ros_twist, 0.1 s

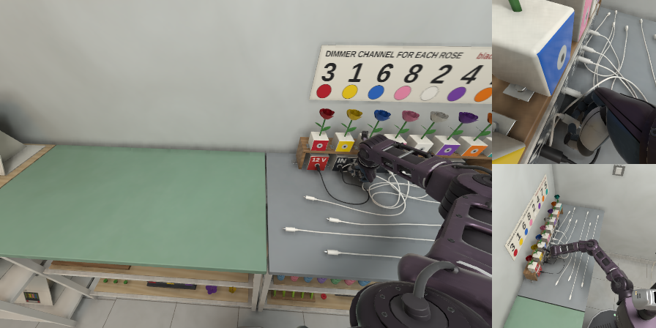R 431 -609 20, 53 11 -84, -50 -76 -42, 2, tips 13 27 91, 15 47 92, 6 37 54, -8 35 49, -18 34 44. Base. Camera 126 -36 543, 67 -29 -68, -39 -92 0

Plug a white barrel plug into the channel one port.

twist: {linear: {x: 0.012, y: -0.004, z: 0.002}, angular: {x: 0.00, y: 0.00, z: 0.00}}
gripper: {position: 0.000}
thumb: {thumb_x: 0.000, thumb_y: 0.000, thumb_z: 0.000}
index: {index_x: 0.000, index_y: 0.000, index_z: 0.000}
middle: {middle_x: 0.000, middle_y: 0.000, middle_z: 0.000}
ring: {ring_x: 0.000, ring_y: 0.000, ring_z: 0.000}
little: {little_x: 0.000, little_y: 0.000, little_z: 0.000}
cmd_vel: {linear: {x: 0.000, y: 0.000}, angular: {z: 0.00}}
